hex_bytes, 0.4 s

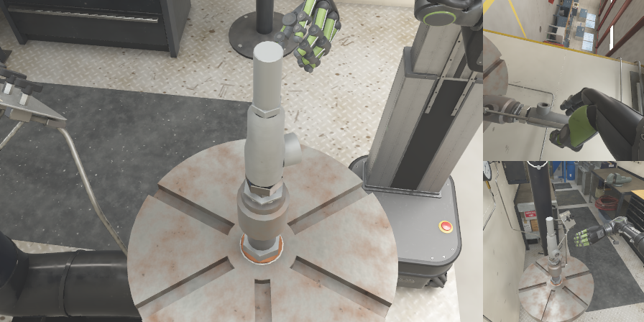R 68 505 537, -58 48 -66, 64 -25 -73, 44, tips 16 21 113, 25 81 114, 6 80 114, -11 81 111, -27 78 98. Camera 868, -2 83 56, 100 2 0

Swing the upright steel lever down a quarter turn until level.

8BA7E99235604915697827FF7D88027FE7CD8018008007F2800800800800800800
